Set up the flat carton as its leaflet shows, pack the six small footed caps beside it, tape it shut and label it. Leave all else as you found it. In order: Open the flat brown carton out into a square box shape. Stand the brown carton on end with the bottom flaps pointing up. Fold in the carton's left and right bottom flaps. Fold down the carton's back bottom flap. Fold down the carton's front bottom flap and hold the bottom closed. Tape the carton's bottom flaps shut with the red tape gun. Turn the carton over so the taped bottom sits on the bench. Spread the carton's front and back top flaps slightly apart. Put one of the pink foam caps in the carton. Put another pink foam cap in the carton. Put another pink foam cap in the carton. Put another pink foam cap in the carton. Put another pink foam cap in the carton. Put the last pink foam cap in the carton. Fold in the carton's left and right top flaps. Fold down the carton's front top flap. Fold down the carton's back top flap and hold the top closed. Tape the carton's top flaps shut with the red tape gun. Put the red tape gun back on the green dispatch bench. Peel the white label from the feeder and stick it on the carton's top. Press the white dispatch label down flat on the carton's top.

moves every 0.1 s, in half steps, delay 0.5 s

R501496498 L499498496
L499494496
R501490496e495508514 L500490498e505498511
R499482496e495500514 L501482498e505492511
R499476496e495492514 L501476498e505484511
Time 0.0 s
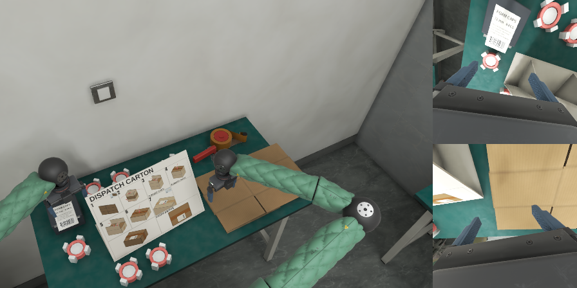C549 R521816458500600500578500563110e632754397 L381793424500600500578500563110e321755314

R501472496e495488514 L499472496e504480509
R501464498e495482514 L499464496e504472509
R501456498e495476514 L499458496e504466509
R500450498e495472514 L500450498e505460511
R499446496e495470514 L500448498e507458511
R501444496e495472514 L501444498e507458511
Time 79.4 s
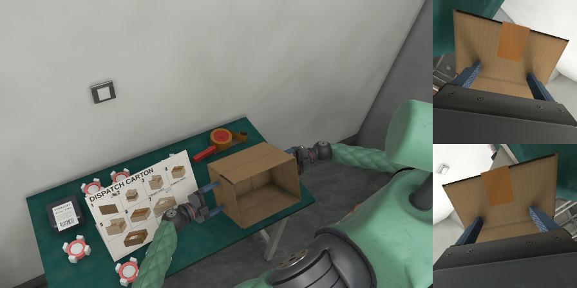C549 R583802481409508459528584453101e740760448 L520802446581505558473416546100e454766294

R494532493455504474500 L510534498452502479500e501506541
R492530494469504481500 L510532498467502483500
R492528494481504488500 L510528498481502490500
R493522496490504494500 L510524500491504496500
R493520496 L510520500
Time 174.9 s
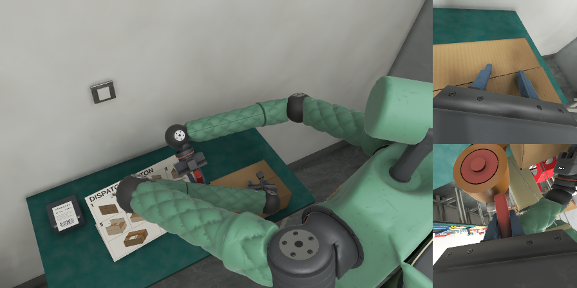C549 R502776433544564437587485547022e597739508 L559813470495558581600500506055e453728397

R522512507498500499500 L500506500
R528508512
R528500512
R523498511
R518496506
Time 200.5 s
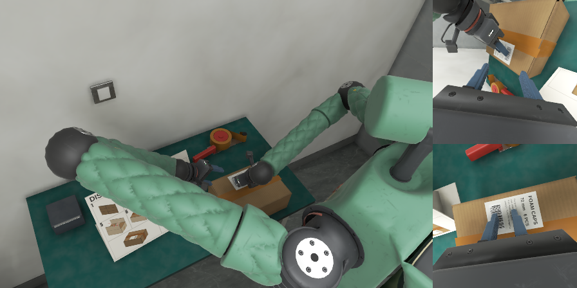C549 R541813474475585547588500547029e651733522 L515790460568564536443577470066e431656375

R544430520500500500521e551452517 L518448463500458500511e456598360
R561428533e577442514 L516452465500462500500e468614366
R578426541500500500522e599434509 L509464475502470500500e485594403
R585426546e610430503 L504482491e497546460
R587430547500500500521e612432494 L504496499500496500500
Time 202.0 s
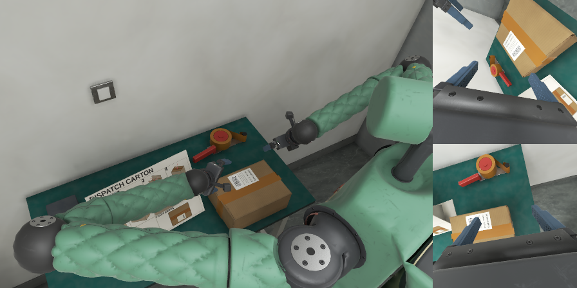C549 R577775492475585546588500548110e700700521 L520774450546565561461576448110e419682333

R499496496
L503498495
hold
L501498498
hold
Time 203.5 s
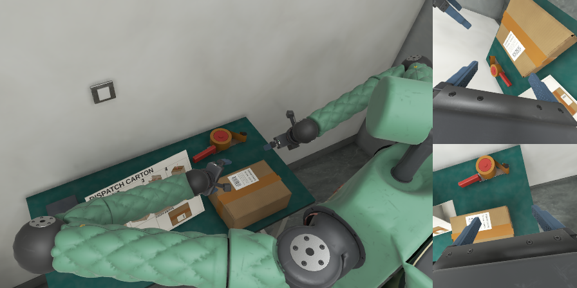C549 R577774493475585547588500547110e700700521 L520775450546564561461576448110e419682334

hold
hold
hold
hold
hold
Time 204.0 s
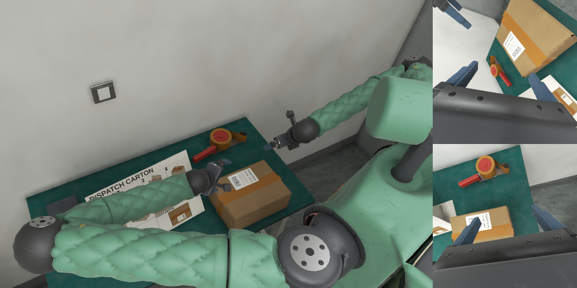C549 R577774493475585547588500547110e700700521 L520775450546564561461576448110e419682334

done
